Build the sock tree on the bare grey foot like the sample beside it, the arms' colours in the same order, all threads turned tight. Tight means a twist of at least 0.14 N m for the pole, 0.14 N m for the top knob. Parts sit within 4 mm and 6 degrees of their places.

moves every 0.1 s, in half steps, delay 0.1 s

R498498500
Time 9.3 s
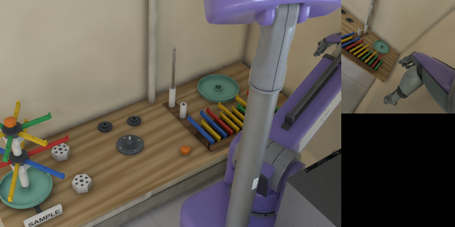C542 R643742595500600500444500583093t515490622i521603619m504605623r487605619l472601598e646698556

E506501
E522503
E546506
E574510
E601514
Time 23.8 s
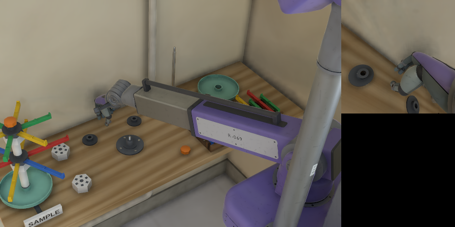C542 R451812593500600500444500583029t515526622i524570623m506570623r491531578l482532570e488755556

R458478428
R453482424
R463502442
R479522464
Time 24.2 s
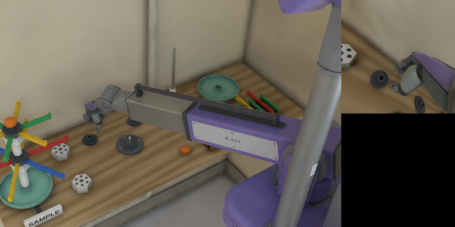C542 R442809580500600500444500583029t515526622i524570623m506570623r491531578l482532570e481752545

R493520486
R500506496
hold
hold
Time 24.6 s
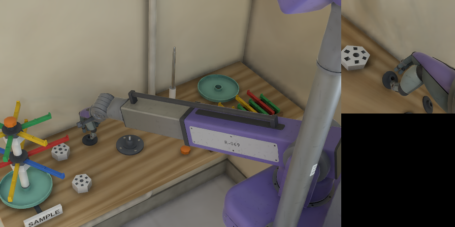C542 R439812575500600500444500583029t515526622i524570623m506570623r491531578l482532570e479755541

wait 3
R502504501
R502512501
R502518501
R503518499
